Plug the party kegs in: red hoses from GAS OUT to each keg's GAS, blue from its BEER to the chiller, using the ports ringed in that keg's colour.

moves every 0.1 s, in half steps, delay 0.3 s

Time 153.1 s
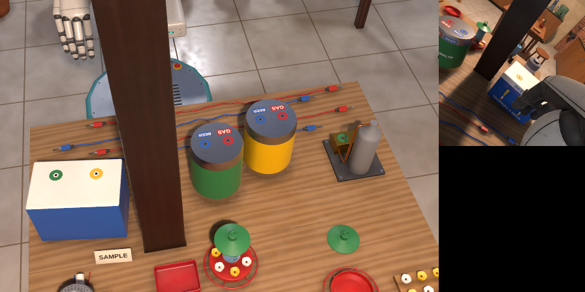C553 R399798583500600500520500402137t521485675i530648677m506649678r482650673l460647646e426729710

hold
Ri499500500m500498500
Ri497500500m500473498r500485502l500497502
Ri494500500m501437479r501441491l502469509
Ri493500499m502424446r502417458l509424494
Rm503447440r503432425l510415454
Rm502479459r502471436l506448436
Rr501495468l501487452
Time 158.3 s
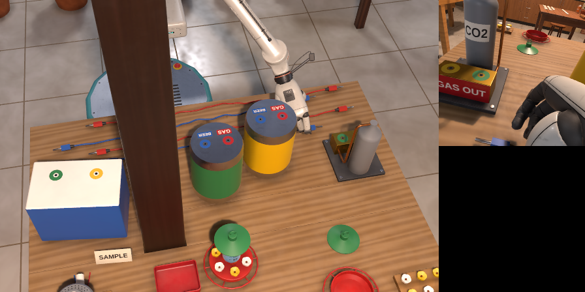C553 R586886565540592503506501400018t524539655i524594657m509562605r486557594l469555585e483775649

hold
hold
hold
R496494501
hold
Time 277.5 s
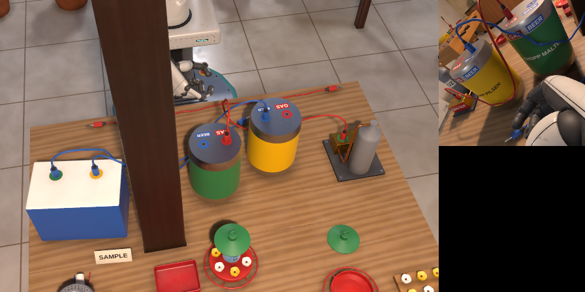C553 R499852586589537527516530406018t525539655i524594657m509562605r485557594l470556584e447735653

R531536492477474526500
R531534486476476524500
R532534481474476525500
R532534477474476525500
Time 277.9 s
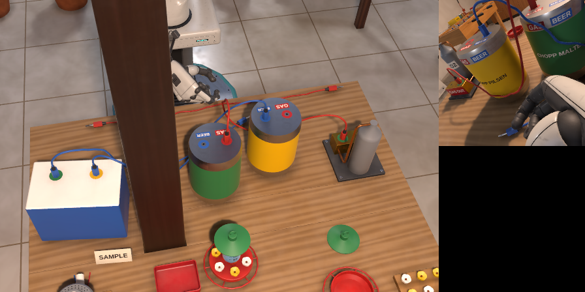C553 R505861585575556535530518406018t525539655i524594657m509562605r485557594l470556584e451736650

R533532471476476524500
R538532467476478523500
R539532466476478523500
R538534467477480520500
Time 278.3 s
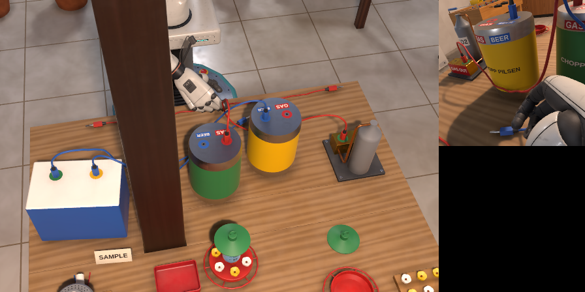C553 R511869581558573536543509410018t525539655i524594657m509562605r485557594l470556584e455737647

R534534470478484518500
R529536478483488512500
R525534486488492508500
R517534493491496505500
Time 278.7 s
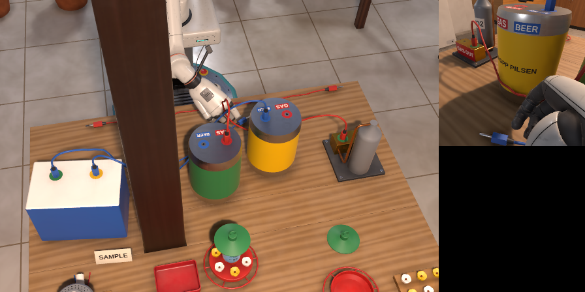C553 R518878573540586531557503418018t525539655i524594657m509562605r485557594l470556584e461741641

R508530499495500504500
R501518502
R499504503
hold
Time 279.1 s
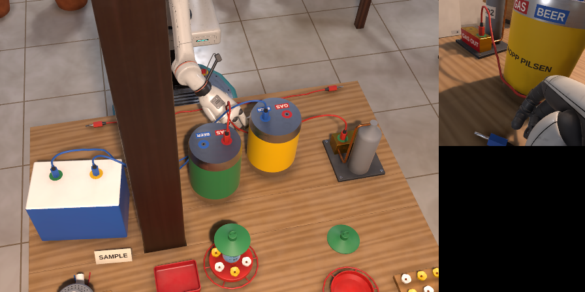C553 R523886570532591526562501422018t525539655i524594657m509562605r485557594l470556584e466745635

hold
R508508510
R516518516500498500500
R513520515
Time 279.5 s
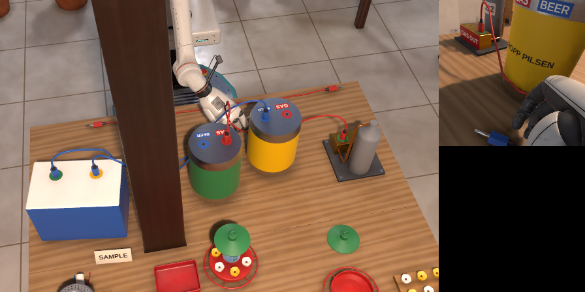C553 R523888570532591525562500421018t525539655i524594657m509562605r485557594l470556584e466746634

R508516510
R502512508497500499500
R501508502
R498504501
